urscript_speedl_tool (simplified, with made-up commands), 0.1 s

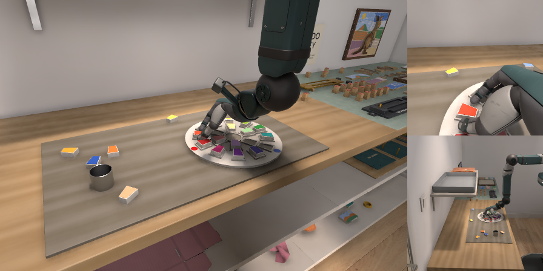R 8 287 546, -59 80 6, 6 -3 100, 18, tips 15 24 125, 16 70 126, 6 42 72. Base. Camera 318, 2 48 88, 100 -4 0

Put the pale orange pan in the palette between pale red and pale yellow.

speedl(in_tool([0.003, 0.000, -0.003, 0.00, 0.00, 0.00]), a=5)
rq_move(208)
set_thumb([0.000, 0.000, 0.000])
set_index([0.000, 0.000, 0.000])
set_middle([0.000, 0.000, 0.000])
set_base([0.000, 0.000, 0.00])
